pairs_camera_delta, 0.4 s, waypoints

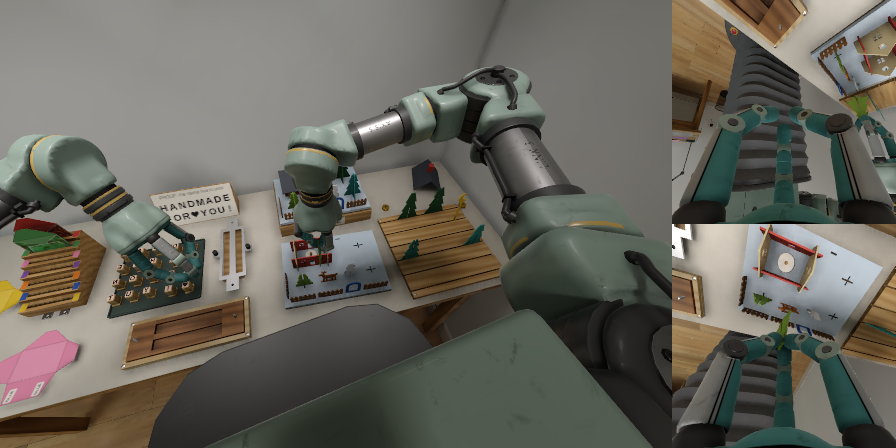R -36 42 569, -1 61 79, 100 0 0, 2, tips 0 -11 147, 6 4 146, -7 5 146. L -276 88 472, 48 73 48, 12 -60 79, 14, tips 0 15 147, 13 -7 146, -13 -7 147. Base. Head -20 52. Camera 671, 0 -61 -79

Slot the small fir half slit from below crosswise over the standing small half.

R: position x=-48 y=+39 z=+28 rotation rx=+0.0 ry=-7.5 rz=-7.6 grip=-2 thumb thumb_x=+0 thumb_y=+4 thumb_z=-2 index index_x=-4 index_y=-4 index_z=-3 middle middle_x=+3 middle_y=-3 middle_z=-2 | L: thumb thumb_x=+0 thumb_y=+1 thumb_z=+0 index index_x=+0 index_y=+0 index_z=+0 middle middle_x=+0 middle_y=+0 middle_z=+0 | base forward=+0 left=+0 turn_left=+0.0
